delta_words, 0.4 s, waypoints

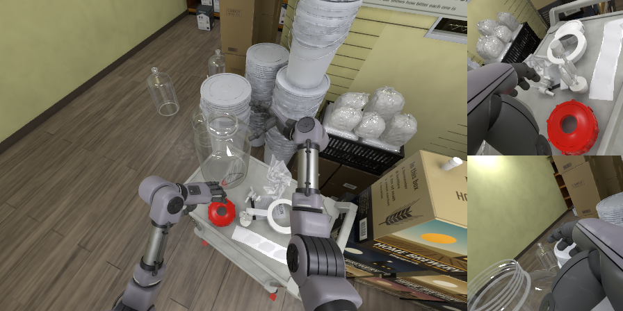R 61 499 483, -89 43 11, 7 -11 99, 96, tips 15 -24 117, 27 117 118, 5 118 118, -17 118 115, -42 113 95. L -107 684 236, 0 100 0, -93 0 -36, 96, tips 15 33 110, 28 -125 111, 5 -126 112, -18 -126 108, -44 -120 88. Base. Head 18 56. Camera 1717, 0 83 56, 100 0 0

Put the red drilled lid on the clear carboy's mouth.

Rt500500500i500501500r500500500l500500500 L right 42 down 99 away 25 tipaway 0t500500500i500500500m500499500r500500500l500499500 B500500500 E500500
